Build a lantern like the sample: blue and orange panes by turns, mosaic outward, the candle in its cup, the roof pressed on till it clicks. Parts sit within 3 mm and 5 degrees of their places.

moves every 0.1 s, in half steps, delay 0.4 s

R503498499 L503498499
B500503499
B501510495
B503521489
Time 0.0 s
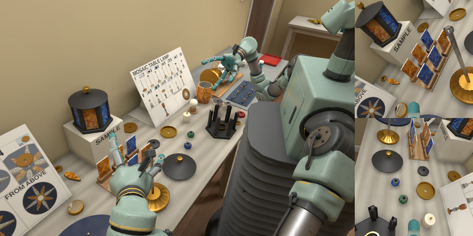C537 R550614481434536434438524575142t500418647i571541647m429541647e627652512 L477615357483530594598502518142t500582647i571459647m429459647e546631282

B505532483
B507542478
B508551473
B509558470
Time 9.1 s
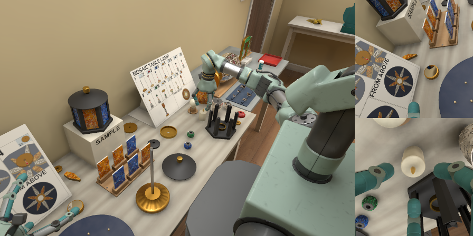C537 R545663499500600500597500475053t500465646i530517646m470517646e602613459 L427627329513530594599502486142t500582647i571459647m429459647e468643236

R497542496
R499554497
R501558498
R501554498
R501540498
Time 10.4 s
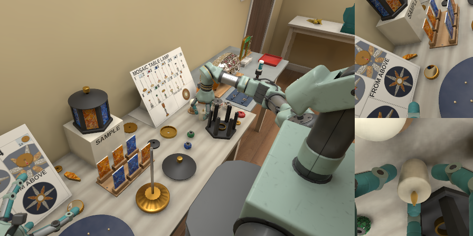C537 R544677499500600500597500475045t500470646i526516646m474516646e602620458 L427627329513530594599502486142t500582647i571459647m429459647e468643236

Rt500504500
R504488497t500504499i495496498m505497498
R503468499t500512495i485491492m515491492
R503432499t500519490i475486485m524486485
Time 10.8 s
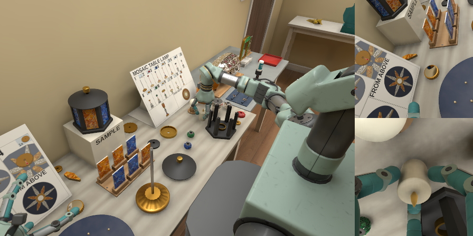C537 R544677499500600500597500475035t500475647i522513647m478513647e602620458 L427627329513530594599502486142t500582647i571459647m429459647e468643236

R501392498t500521490i474485485m525485485
R505360494500506500500t500520490
R514342484501516498500e506414511
R537352464500528500500e534416507
R564384437498538499500
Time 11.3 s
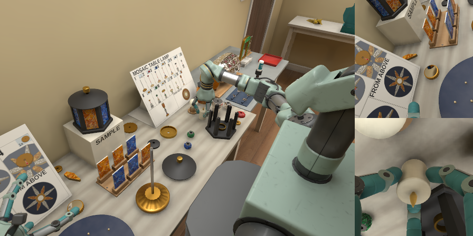C537 R545672499500600500597500475032t500476646i521512646m480512646e602616459 L427627329513530594599502486142t500582647i571459647m429459647e468643236

R592426412498542499500
R606466399498542499500
R599494407498534499500
R576518427498522499500
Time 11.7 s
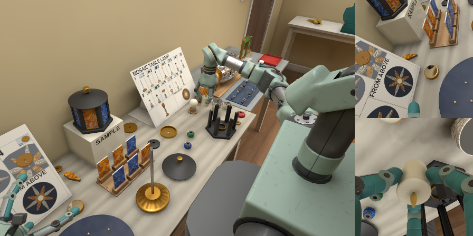C537 R548646495500600501593500463031t500477646i520512646m480512646e608603460 L427628329513530594599502486142t500582647i571459647m429459647e468643236

R546524453498512499500
R523518475
hold
hold
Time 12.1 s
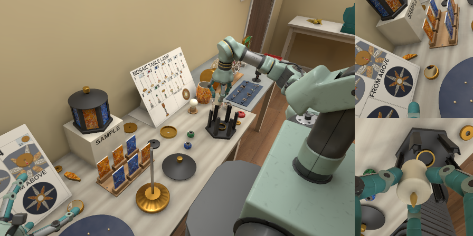C537 R563642482500600501584500447031t500477646i520512646m480512646e627601455 L427627329513530594599502486142t500582647i571459647m429459647e468643236

hold
hold
R502506496504500502500
R500516496505502503500
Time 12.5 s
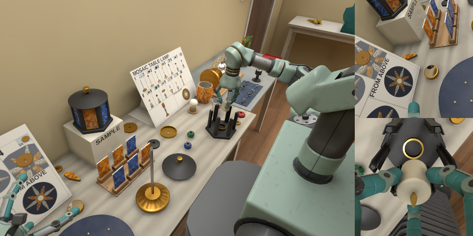C537 R567645478501600500583499444031t500477646i520512646m480512646e631600454 L427627329513530594599502486142t500582647i571459647m429459647e468643236

R500536496
R502556496
R502576496501500503500
R501588498
R501588498
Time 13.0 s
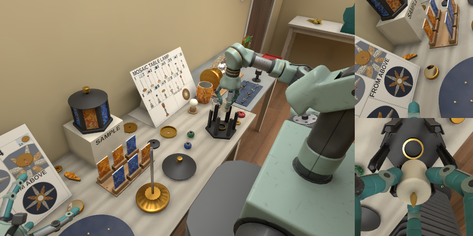C537 R567647478500600501582501443031t500477646i520512646m480512646e632600453 L427627329513530594599502486142t500582647i571459647m429459647e468643236

R501578498
R503560499
R501540498
hold
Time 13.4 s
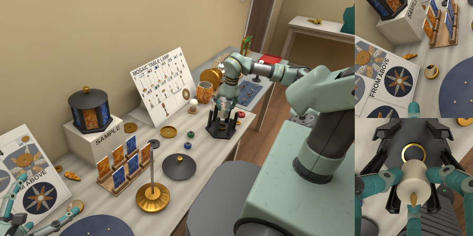C537 R566659478499600502582502443031t500477646i520512646m480512646e633602452 L427627329513530594599502486142t500582647i571459647m429459647e468643236

hold
R501500498
hold
hold
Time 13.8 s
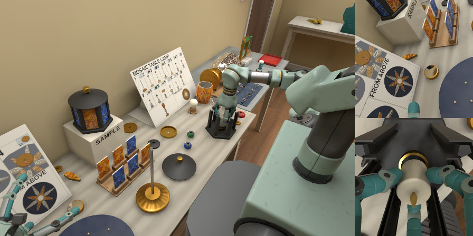C537 R566669478499600502582502443031t500477646i520512646m480512646e633604452 L427627329513530594599502486142t500582647i571459647m429459647e468643236

R501498498
R500500500501500498500
R500504500
R500510500
R501512498
R501514498
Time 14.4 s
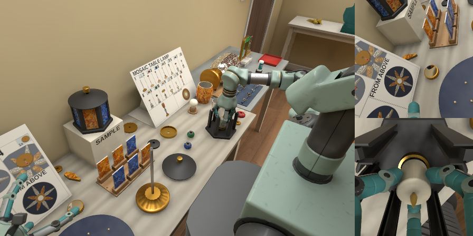C537 R566670478499600502582502443031t500477646i520512646m480512646e633604452 L427627329513530594599502486142t500582647i571459647m429459647e468643236

R502514496
R501512498
hold
Rt500515493i481489490m518489490
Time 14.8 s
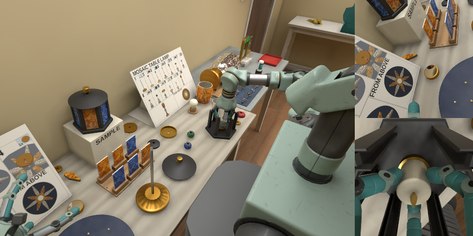C537 R566672478500600502582502443031t500477646i520512646m480512646e632605453 L427627329513530594599502486142t500582647i571459647m429459647e468643236

Rt500505498i493496497m507496497
R501496498t500499500i501500500m499500500
Rt500498500i502501500m498501500
Rt500497500i502502500m497502500
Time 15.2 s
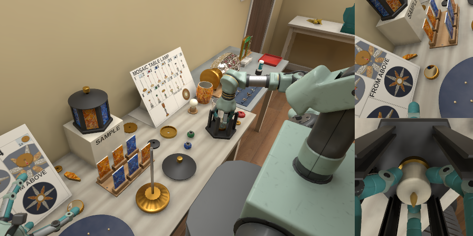C537 R566674478499600503582502443032t500476646i521512646m479512646e632605453 L427627329513530594599502486142t500582647i571459647m429459647e468643236

Rt500496500i503502500m497502500
Rt500495500i504502500m496502500
hold
hold
R503480499m498501501
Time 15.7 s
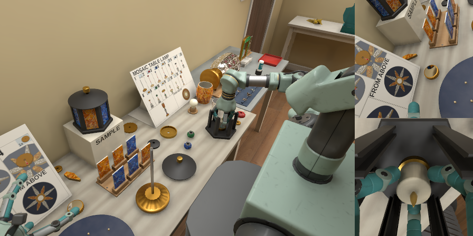C537 R566674478499600502582502443039t500472646i524514646m476514646e632605453 L427627329513530594599502486142t500582647i571459647m429459647e468643236

R503458499i501501501
R503422499
R501392498t500503500i497498500m503498500
R496364494t500511501i490494500m510494500
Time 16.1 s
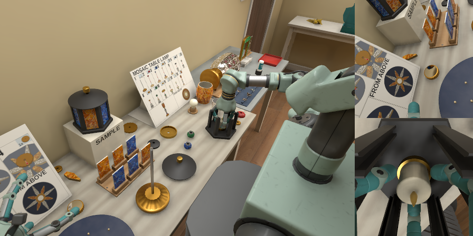C537 R566673478500600502582502443046t500469646i527515646m473516646e632605453 L427627329513530594599502486142t500582647i571459647m429459647e468643236

R484356486
R451382464t500505498i492496497m507496497
R416422439498500499500t500503500i497498500m502498500
R388462419t500506498i493496497m506496497
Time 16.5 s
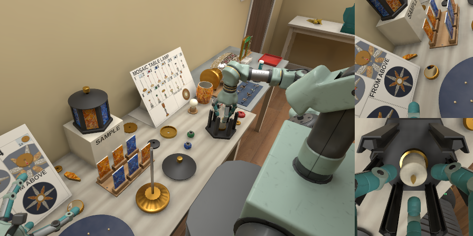C537 R566656478499600503582502443035t500475647i522513647m478513647e633602453 L427627329513530594599502486142t500582647i571459647m429459647e468643236

R375486409498500499500t500514495i485491493m515491493
R370500404498500499500t500501500i499499500m501499500e368518527
R370504404t500495502i505503503m496503503e363508520
R370504404e362500513
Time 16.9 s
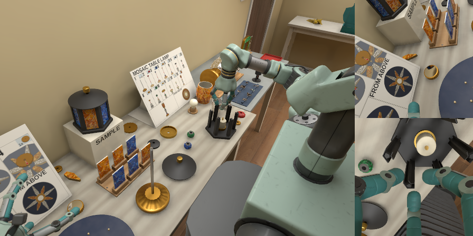C537 R555644470499600502582502443023t500480646i517510646m482510646e623603456 L427627329513530594599502486142t500582647i571459647m429459647e468643236

R369504406e357502504
R369504406497500501500e350498494
R369506406e350494485
R370506404e353500475
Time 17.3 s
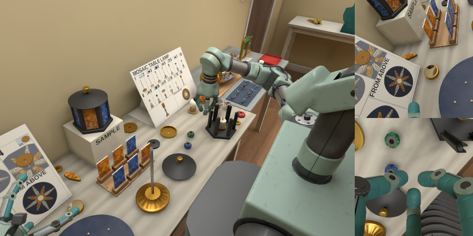C537 R532644454500600502582501443022t500480646i516509646m484510646e602605460 L427627329513530594599502486142t500582647i571459647m429459647e468643236

R370508404
R370508404
R371514407e357498447
R376518411
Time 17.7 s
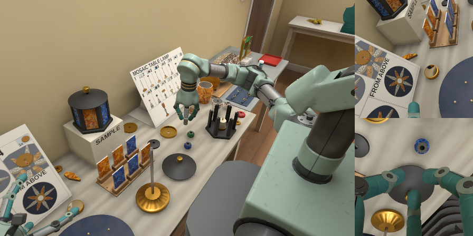C537 R510646439500600501582500443023t500480646i517510647m483510646e579604459 L427628329513530594599502486142t500582647i571459647m429459647e468643236

R388522419497500501500
R415526436
R443528456
R471522478
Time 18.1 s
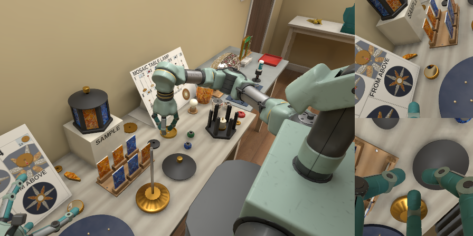C537 R492648426500600501582500443023t500480646i517510647m483510646e556604451 L427628329513530594599502486142t500582647i571459647m429459647e469643236

R489512490
hold
hold
hold
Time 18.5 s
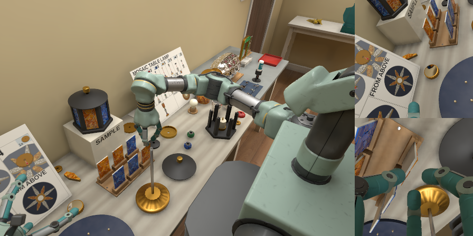C537 R480653417500600499582499443023t500480646i517510647m483510646e544606444 L427627329513530594599502486142t500582647i571459647m429459647e468643236

hold
hold
R504498502
R505498504
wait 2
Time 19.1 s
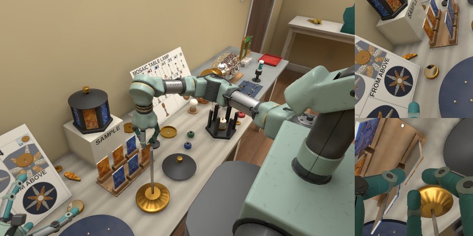C537 R479653417500600499582500443023t500480646i517510647m483510646e543607444 L427628329513530594599502486142t500582647i571459647m429459647e468643236

hold
hold
R503506499502500501500
R504516497
R504532497502498501500
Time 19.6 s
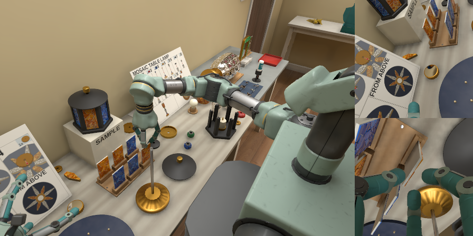C537 R480653417500600499582500443023t500480646i517510647m483510646e544607444 L427628329513530594599502486142t500582647i571459647m429459647e468643236

R503540499
R502538501
R502532501500500500500t500504500i497498500m503498500
R502522501t500505500i496497500m504497500
R503516499t500505500
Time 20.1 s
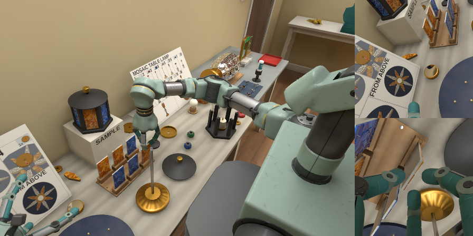C537 R480657417500600500583500444023t500480646i517510647m483510646e544610444 L427628329513530594599502486142t500582647i571459647m429459647e468643236

Rt500505500i496497500m504497500
Rt500505500i495498500m504498500
Rt500505500i495498500m504498500
Rt500500499i495497500m505498500
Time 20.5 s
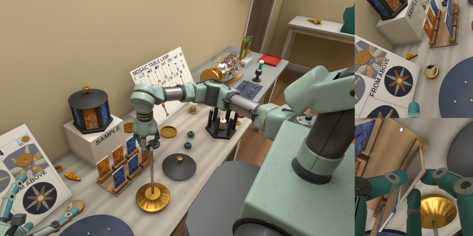C537 R479662417500600500583500444016t500484647i514508647m486508647e544613443 L427628329513530594599502486142t500582647i571459647m429459647e468643236

Rt500499500i500499500m505497500
Ri501500499m505496499
R504488502m505496499
R504470502t500517491i478487485m520488485
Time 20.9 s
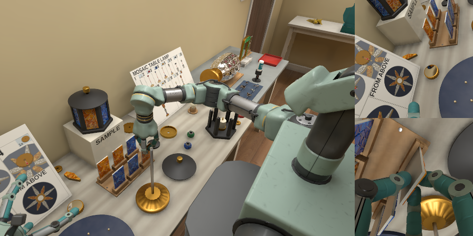C537 R479663417500600500583500444008t500488647i510506647m490507647e544613443 L427628329513530594599502486142t500582647i571459647m429459647e468643236

R504438502500504500500t500532477i462478464m535479463
R503404499500514500500t500541464i456475444m541475443
R505378503500530500500t500539465i458476446
R512366508500548500500t500538467
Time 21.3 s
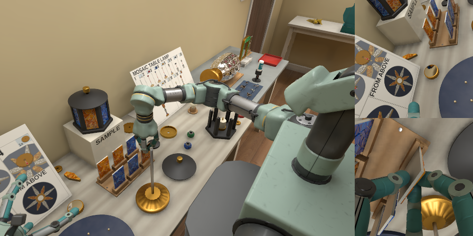C537 R479662417500600500583500444003t500487647i508505645m495504647e544612444 L427628329513530594599502486142t500582647i571459647m429459647e468643236

R527374522500564500500e515418511
R548396540500576500500i459475447e540424523
R566426557500584500500
R578458569500590500500
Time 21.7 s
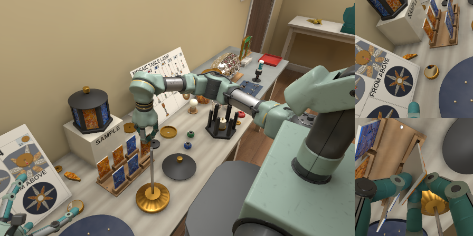C537 R480643418500600501572501430000t500490645i505504644m496503645e543601444 L427628329513530594599502486142t500582647i571459647m429459647e468643236

R581478573498594499500e580492542
R581490573500598500500e581500540
R581496573500598500500e582500536
R580498570500600500500e582506532
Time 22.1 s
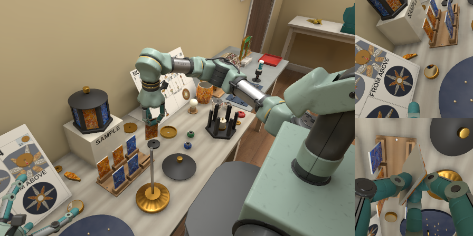C537 R488632425500600501539501408000t500490645i505504644m496503645e552592449 L427628329513530594599501486142t500582647i571459647m429459647e468644236

R580500570500600500500e582506527
R576498569500602500500e584504524
R576496569500602500500e579500519
R576496569500602500500
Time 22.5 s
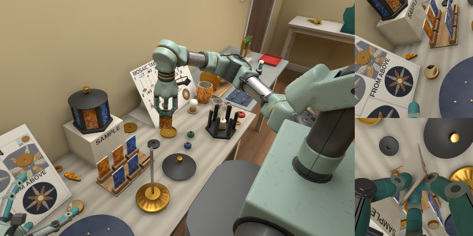C537 R501631437500600501486501401000t500490645i505504644m496503645e565592455 L427627329513530594599502486142t500582647i571459647m429459647e469643236

R577498567500602500500e576504513
R578498569500602500500e575506510
R578498569500600500500e578506508
R580498570500598500500e575496504
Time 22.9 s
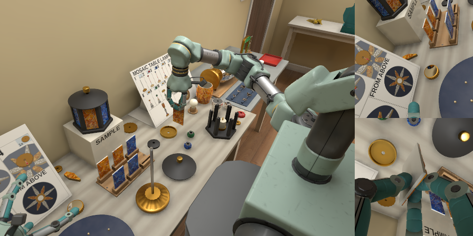C537 R513631448500600500435500424000t500490645i505504644m496503645e579592459 L427627329513530594599502486142t500582647i571459647m429459647e468643236

R581498573500596500500
R583496574500596500500
R587496578500592500500
R591496580500590500500
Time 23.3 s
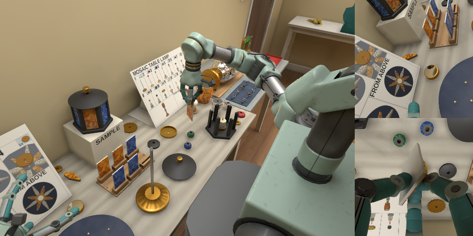C537 R525631459500600500405500470000t500490645i505504644m496503645e592593460 L427627329513530594599502486142t500582647i571459647m429459647e468643236

R594498583500582500500
R595500584500572500500
R584508575501556498500
R568516558501536498500
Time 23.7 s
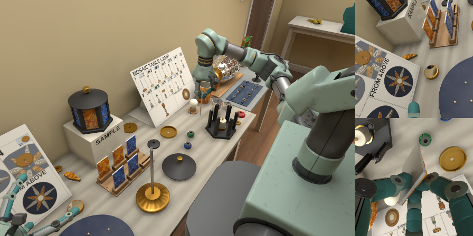C537 R538631471500600500402500521000t500490645i505504644m496503645e604594460 L427627329513530594599502486142t500582647i571459647m429459647e468643236

R543518535501520498500
R523512517
hold
hold
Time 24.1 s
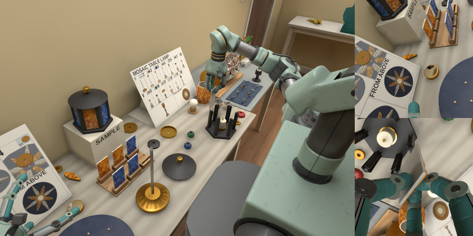C537 R552632484500600500416500553000t500490645i505504644m496503645e614595459 L427627329513530594599502486142t500582647i571459647m429459647e468643236

R501496498502500501500
hold
hold
R501498498502498505500
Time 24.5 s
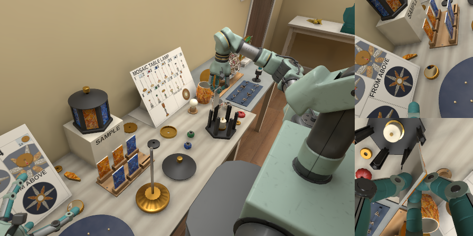C537 R555634486501600500418501557000t500490645i505504644m496503645e616596458 L427627329513530594599502486142t500582647i571459647m429459647e468643236

R498500499502494510500
R499506497
R501510498
R501514498501500503500
R501516498
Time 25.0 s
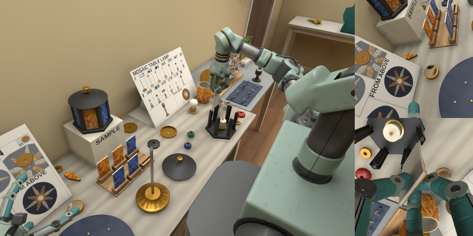C537 R555634486499600501417499556000t500490645i505504644m496503645e617596458 L427627329513530594599502486142t500582647i571459647m429459647e468643236

R501526498
R501538498
R501556498
R501572498
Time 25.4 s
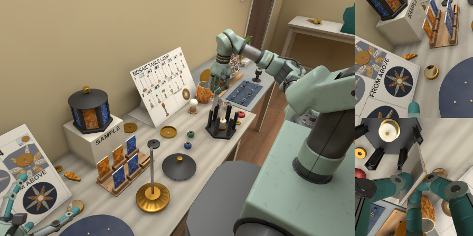C537 R554636486496600501416496555000t500490645i505504644m496503645e618597458 L427627329513530594599502486142t500582647i571459647m429459647e468643236

R502586496
R503588499
R503576499
R503558499
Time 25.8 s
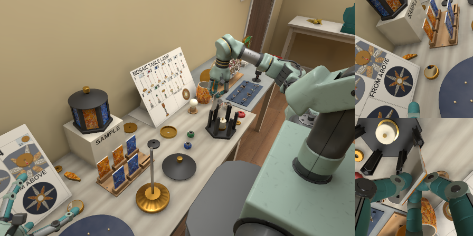C537 R554643486496600501417496555000t500490645i505504644m496503645e619600457 L427627329513530594599502486142t500582647i571459647m429459647e468643236

R502538496
R502524496t500530477i465479463m535479461
Rt500511494i486491491m515491490
R501504498t500499500i501500500m499500500
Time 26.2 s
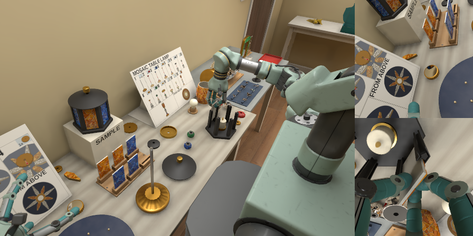C537 R554658487496600501417496555000t500490645i505504644m496503645e621604457 L427627329513530594599502486142t500582647i571459647m429459647e468643236

Rt500498500i501501500m499501500
R501500498t500498499i502501499m498501499
Rt500497499i503501499m497501499
Rt500492500i508504501m491505500
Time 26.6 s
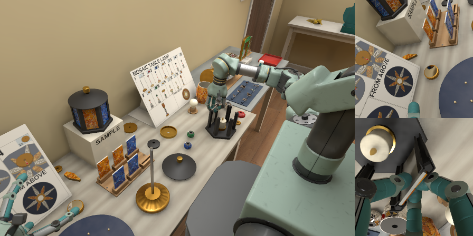C537 R554661486496600501417496555000t500488645i505504645m495504646e621605457 L427627329513530594599502486142t500582647i571459647m429459647e468643236

Rt500492502i509504502m490505501
Rt500496501
Rt500501501i504502501
Rt500502500
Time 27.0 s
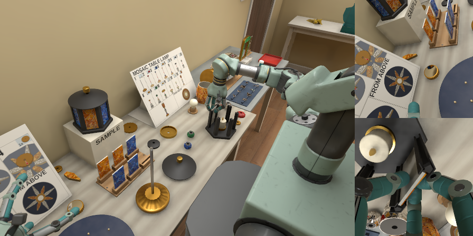C537 R554661486496600501417496555010t500483645i509506644m491506646e621605457 L427627329513530594599502486142t500582647i571459647m429459647e468643236

R499496497
Ri501500500
hold
hold
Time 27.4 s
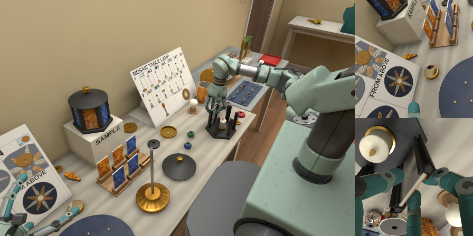C537 R554661486496600501417496555023t500479646i516510646m483510647e621605457 L427627329513530594599502486142t500582647i571459647m429459647e468643236

hold
hold
R503480499
R502458496500498500500
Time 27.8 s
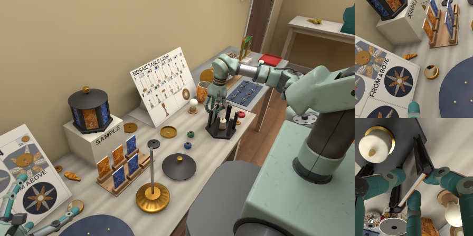C537 R554661486496600502417496555024t500480646i517510646m483510647e621605457 L427627329513530594599502486142t500582647i571459647m429459647e468643236

R491428491500488500500
R476412480503474499500
R448424465503452499500
R424450449504434497500
